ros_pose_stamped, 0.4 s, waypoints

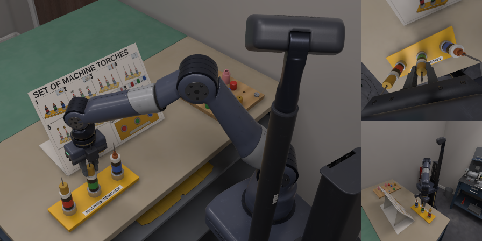R 390 429 126, 1 0 -100, 10 -100 0, 24. Base. Camera -514 693 1147, 62 -40 -67, -54 -84 0
pose: {position: {x: 0.3896, y: 0.4288, z: 0.1263}, orientation: {x: -0.999, y: -0.049, z: -0.003, w: 0.001}}
gripper: {position: 0.0238}
base: {forward: 0.0000, left: 0.0000, turn_left: 0.000}

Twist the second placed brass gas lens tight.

pose: {position: {x: 0.3891, y: 0.4281, z: 0.1254}, orientation: {x: -0.908, y: 0.419, z: -0.003, w: 0.001}}
gripper: {position: 0.0160}
base: {forward: 0.0000, left: -0.0001, turn_left: 0.000}
